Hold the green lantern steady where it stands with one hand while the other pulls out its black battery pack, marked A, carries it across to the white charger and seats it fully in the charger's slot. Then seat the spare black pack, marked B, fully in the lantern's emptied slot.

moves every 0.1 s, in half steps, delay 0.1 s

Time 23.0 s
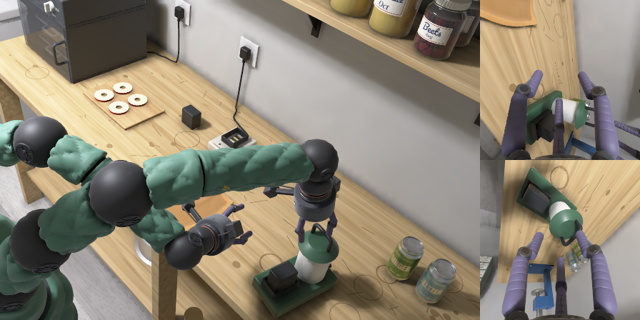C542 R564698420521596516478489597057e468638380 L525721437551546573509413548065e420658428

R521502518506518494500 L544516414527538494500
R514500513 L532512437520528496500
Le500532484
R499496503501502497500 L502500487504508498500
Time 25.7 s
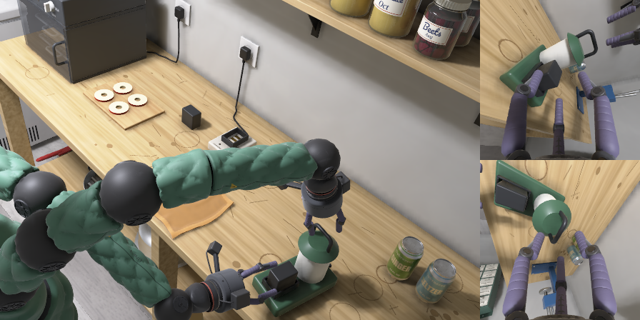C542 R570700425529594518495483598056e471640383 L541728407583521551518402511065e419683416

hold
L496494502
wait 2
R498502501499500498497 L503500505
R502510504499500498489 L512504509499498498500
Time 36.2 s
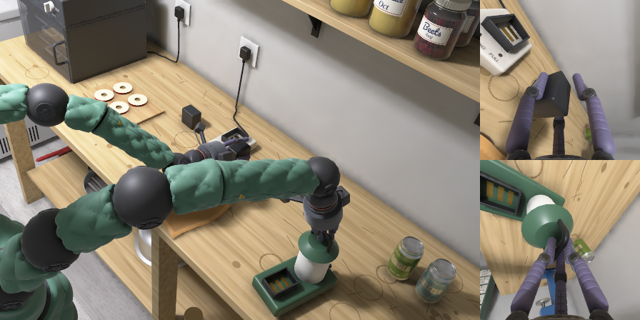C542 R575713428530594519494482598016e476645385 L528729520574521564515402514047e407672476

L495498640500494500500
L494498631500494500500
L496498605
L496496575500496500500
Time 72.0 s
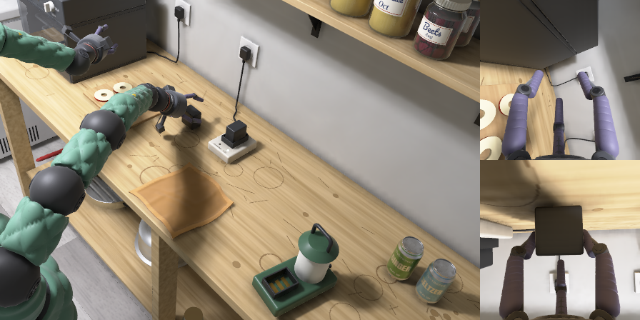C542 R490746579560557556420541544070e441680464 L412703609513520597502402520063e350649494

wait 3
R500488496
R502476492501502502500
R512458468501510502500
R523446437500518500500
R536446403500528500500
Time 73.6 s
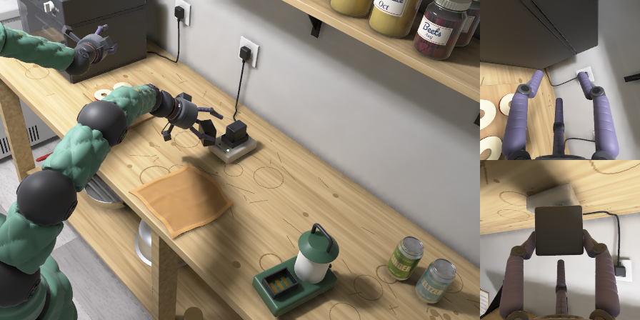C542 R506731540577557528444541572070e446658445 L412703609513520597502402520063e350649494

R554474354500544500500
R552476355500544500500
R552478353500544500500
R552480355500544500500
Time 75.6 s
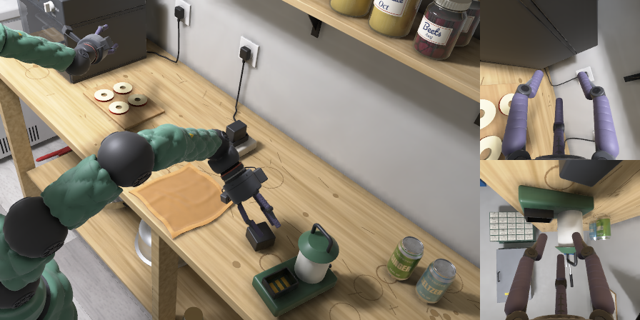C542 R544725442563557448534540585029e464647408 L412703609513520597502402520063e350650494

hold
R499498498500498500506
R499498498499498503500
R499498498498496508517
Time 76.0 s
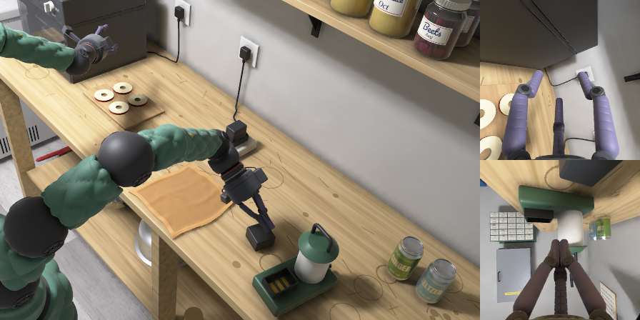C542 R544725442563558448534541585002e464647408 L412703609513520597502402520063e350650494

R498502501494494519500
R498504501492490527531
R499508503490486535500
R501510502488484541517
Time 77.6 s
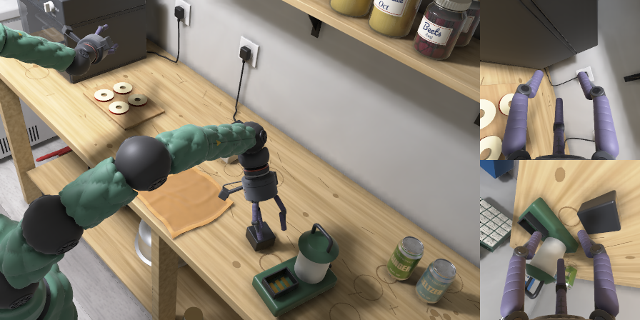C542 R545732445527587458457550576068e473650409 L412703609513520597502402520063e350650494

R500510504511466533500
R500508504513466532505
R500510504514464529500
R501508506514464526504
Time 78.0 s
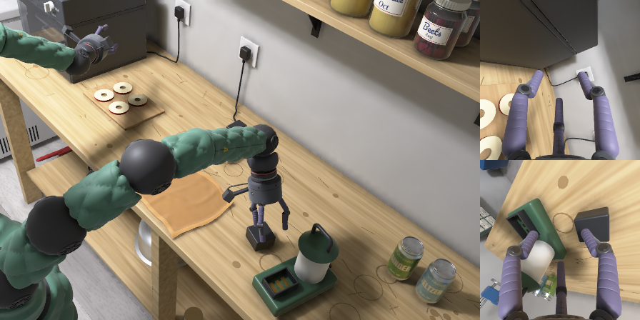C542 R545734446517593467436536568079e475650407 L412703609513520597502402520063e350650494

R501510506516464525500
R499510507517462523503
R501508506519462522500
R501508506520460519500
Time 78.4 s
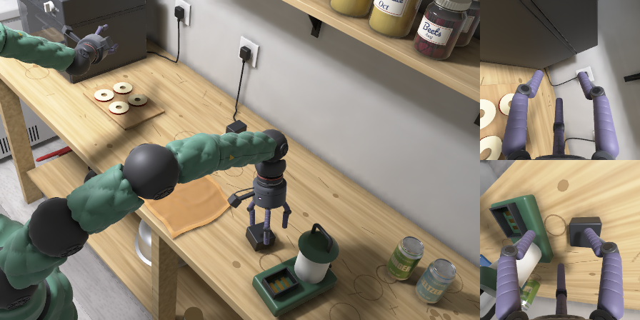C542 R545736447509597478419520555085e476651405 L412703609513520597502402520063e350650494

R501508506521460518500
R501510506520460516500
R501508506523460513500
R501508506524460510503
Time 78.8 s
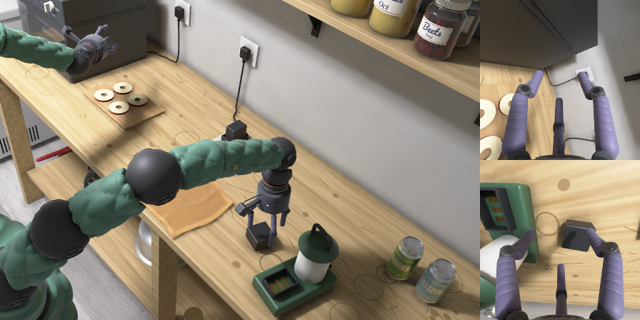C542 R546738448502599490407506536085e478652402 L412703609513520597502402520063e350650494

R500506504523460508500
R501506506524462507500
R500506504519468506500
R500504504515476503500
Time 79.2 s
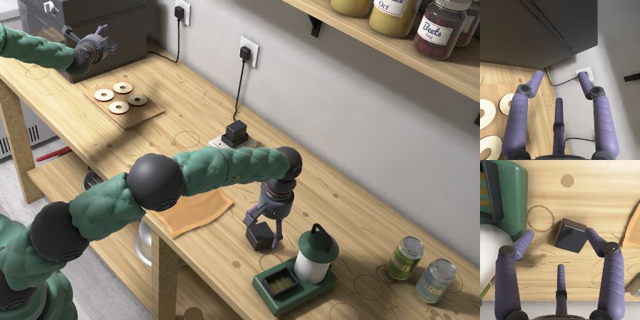C542 R546740449499600501402498518088e479652399 L412703609513520597502402520063e350650494

hold
hold
R497498499503498501500
hold
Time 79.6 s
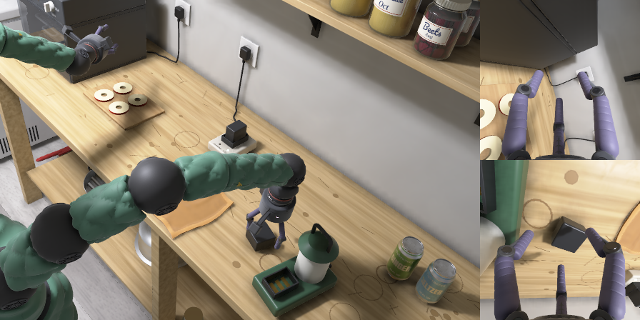C542 R546741450497600508400496507088e479652398 L412703609513520597502402520063e350650494

hold
hold
R499506498
R499518498
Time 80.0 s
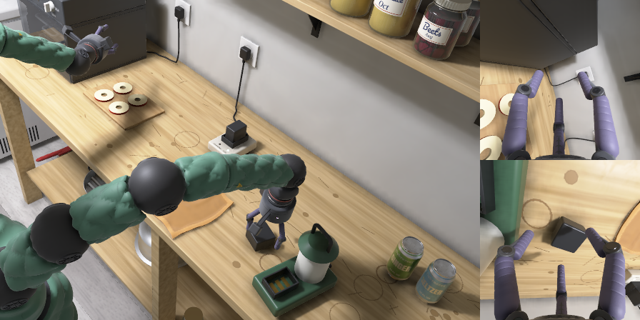C542 R546741450496600508400496507088e479652398 L412703609513520597502402520063e350650494

R497536499498498501500
R497550499
R497554499
R499552498
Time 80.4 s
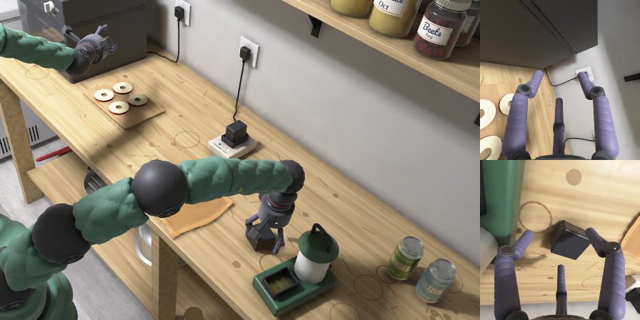C542 R546747450496600508400495506088e481654399 L412703609513520597502402520063e350650494

R496540497
R497528499
hold
R499504498
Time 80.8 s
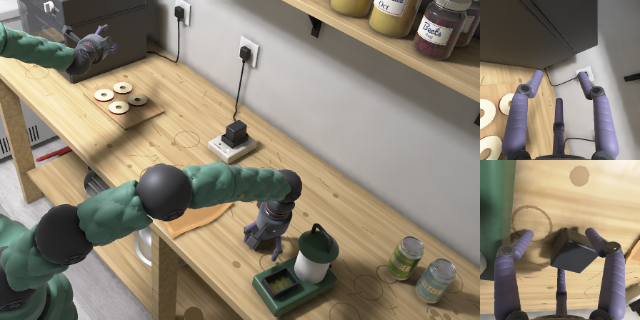C542 R546754450496600507400495506088e482657399 L412703609513520597502402520063e350650494

hold
R499498498500498500460
R497496499500498500460
R497496499500500500460
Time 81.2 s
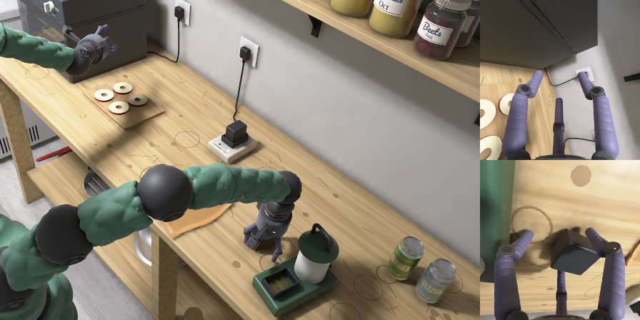C542 R546754450496600507400495506088e483657399 L412703609513520597502402520063e350650494

hold
R497496499502500499460
R499496498502500499460
R499496498500500500490
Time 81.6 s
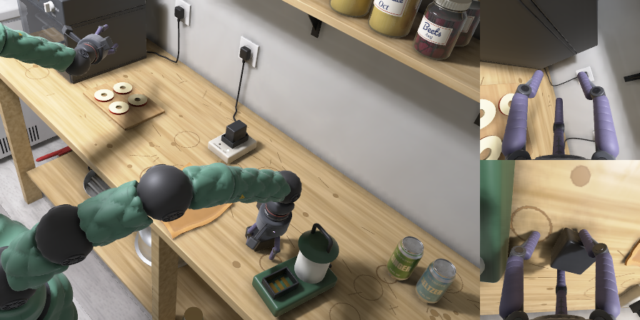C542 R546754450496600508400495506070e483657399 L412703609513520597502402520063e350650494

R499498498500500500490
R499498498500500500490
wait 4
R497488499
R497476499
R495452496496500500500
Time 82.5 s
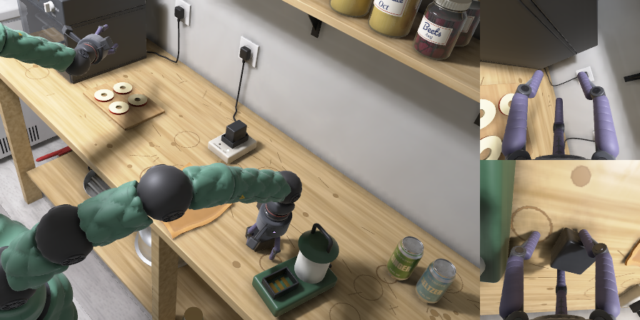C542 R546754450495600508400495506070e482657399 L412703609513520597502402520063e350650494

R494432489490498499500
R488426479478498501500
R484432470466496500500
R478442464458496503500
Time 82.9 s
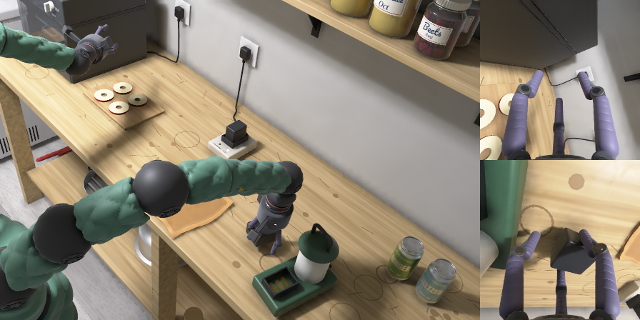C542 R545746448496600503400496505070e480654399 L412703609513520597502402520063e350650494

R480450459453496501500
R480454459452496499500
R481458458451496497500
R484460459451496495500
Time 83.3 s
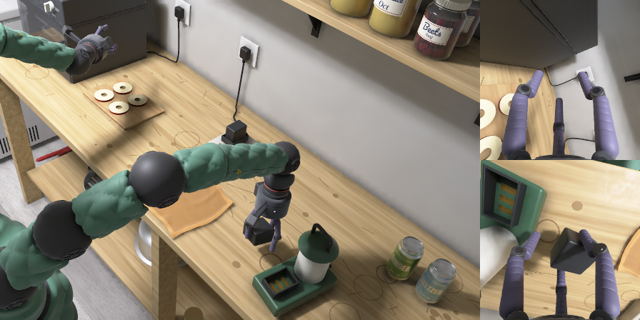C542 R542738442496598479400497504070e479653403 L412703609513520597502402520063e350650494

R487460459452496492500
R491464459453496489500
R493466463454494487500
R498472462455494484500
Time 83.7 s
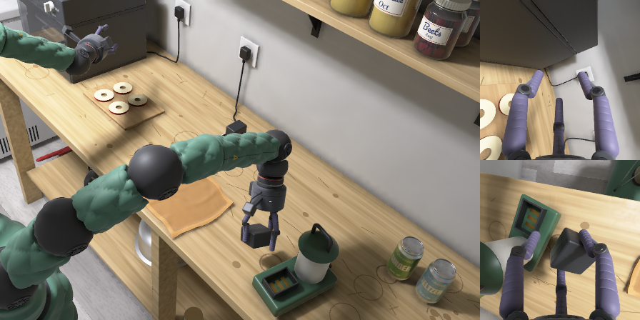C542 R541732436500589454400502502070e477653408 L412703609513520597502402520063e350650494

R500474463455494481500
R503476464457492480500
R508478464458492477500
R510482465460490477500
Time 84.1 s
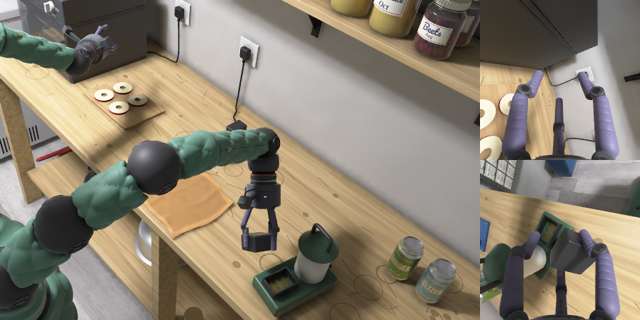C542 R541728429512572432401513496070e476654411 L412703609513520597502402520063e350650494

R514486467461490476500
R517488468462490473500
R519490469464488472500
R522494470465488469500
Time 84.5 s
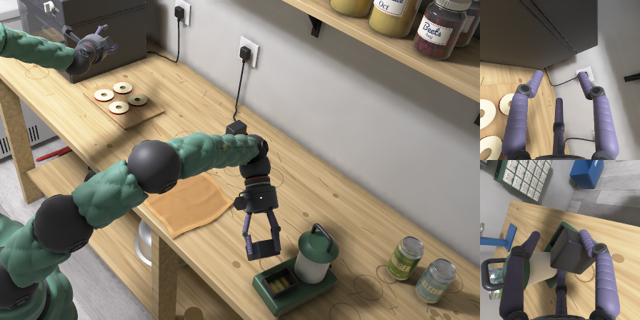C542 R543726425524556420404523488070e476655413 L412703609513520597502402520063e350650494

R524496469467486468500
R525498470468484467500
R526498472470482466500
R527500474473482467500
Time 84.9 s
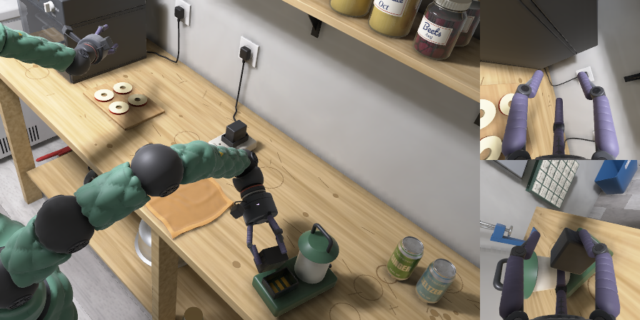C542 R548726419540532414411538473070e478659414 L412703609513520597502402520063e350650494

R526500477475482468500
R522500481481486474500
R516500487485490481500
hold
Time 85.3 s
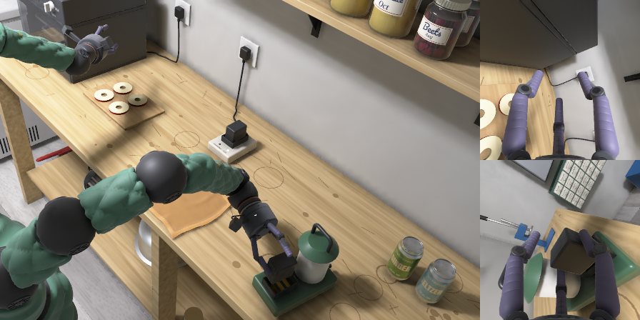C542 R552727416551513415422548460070e480663414 L412703609513520597502402520063e350650494

hold
R499496498499498498500
hold
hold
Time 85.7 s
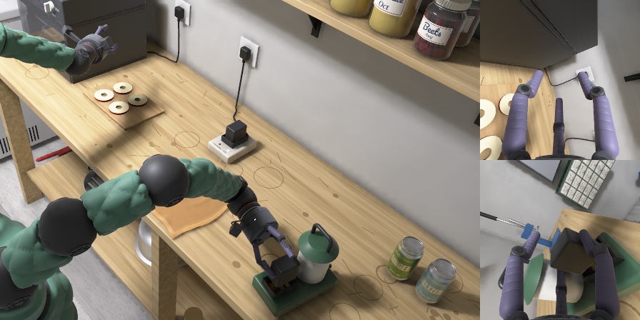C542 R553727415553509416424549458070e480664414 L412703609513520597502402520063e350650494

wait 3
R497496499
hold
hold
R497498499500502500500
R496500497
R496506497
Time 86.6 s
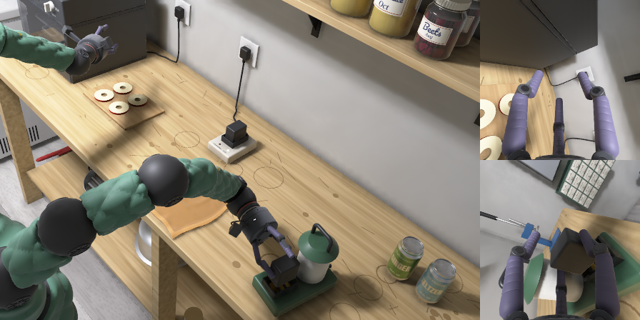C542 R553727415553509416424550458070e480664414 L412703609513520597502402520063e350650494

R498512496502502499500
R498518496
R499522498
R499528498
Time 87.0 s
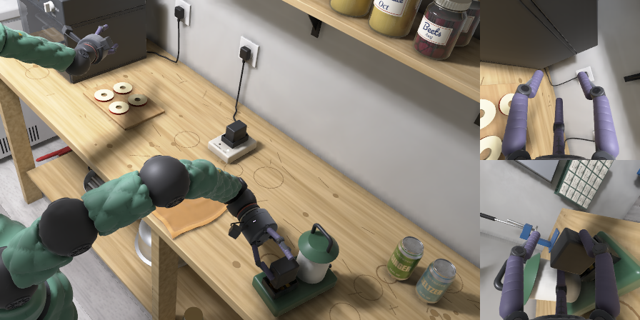C542 R553729415552509415424550459070e481665414 L412703609513520597502402520063e350650494

R497530499
R497526499
R499518498
hold
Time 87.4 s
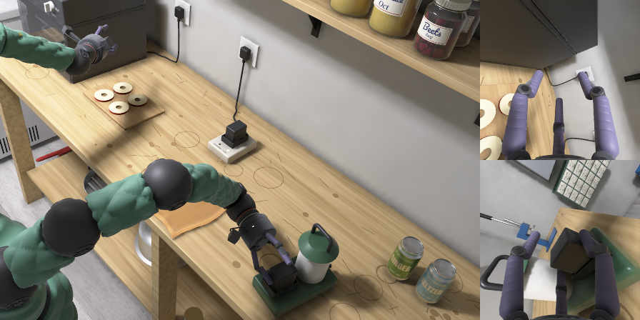C542 R553734415552509415424550459070e482669415 L412703609513520597502402520063e350650494

hold
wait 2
R498500496501500502516
R498498496
hold
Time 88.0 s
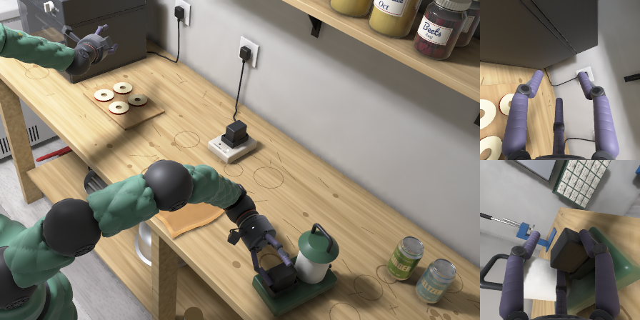C542 R553735415552509415424550459070e482669415 L412703609513520597502402520063e350650494

R497496499
R492494507
R487488518
R475480537
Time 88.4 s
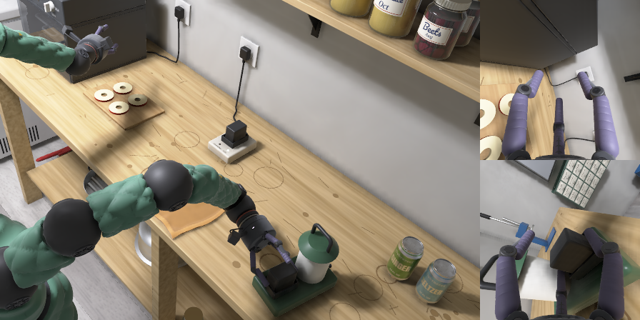C542 R553735415552509415423549459086e482669415 L412703609513520597502402520063e350650494

R465470556
R456462570
R451458577
R452450579
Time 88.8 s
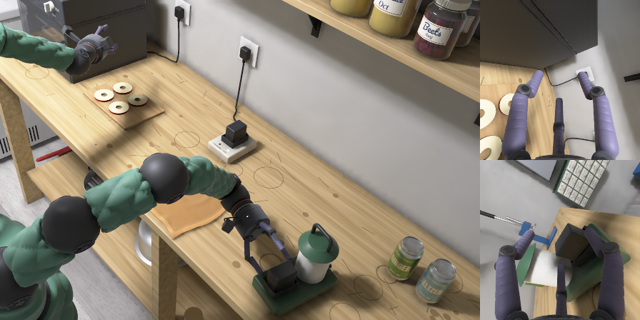C542 R547730425552510415424550459086e478667421 L412703609513520597502402520063e350650494

R453442576
R462446560
R471456543
R483474523
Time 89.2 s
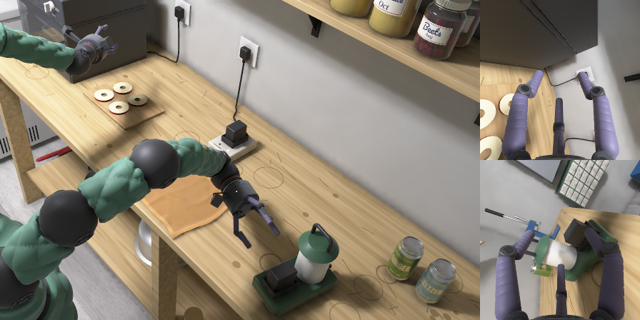C542 R540723435552510415424549459086e474664426 L412703609513520597502402520063e350650494

hold
hold
R499496498
hold
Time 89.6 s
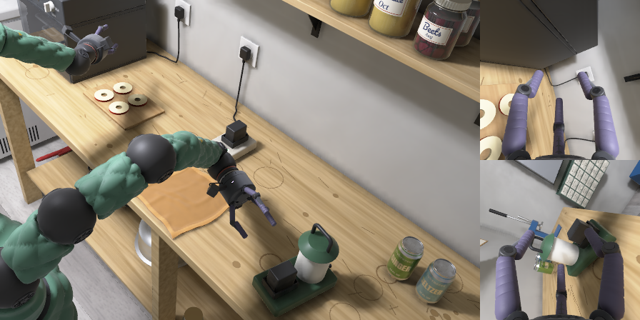C542 R538720439552510415423549459086e473663427 L412703609513520597502402520063e350650494

hold
hold
hold
hold
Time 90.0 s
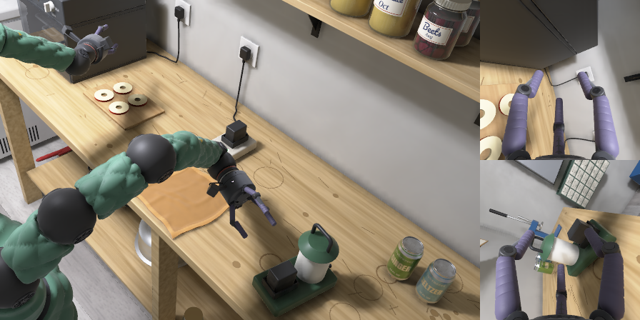C542 R538720439552509415423549459086e473663427 L412703609513520597502402520063e350650494

hold
hold
hold
hold
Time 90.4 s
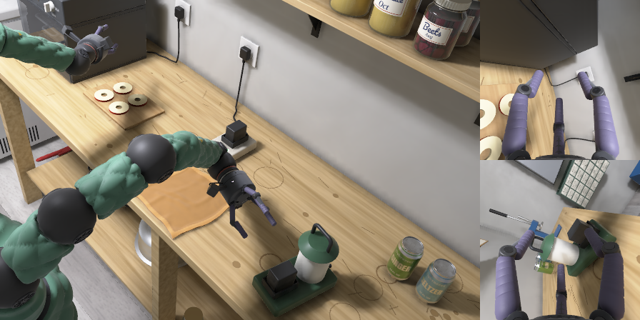C542 R538720439552509415423549459086e473663427 L412703609513520597502402520063e350650494

done
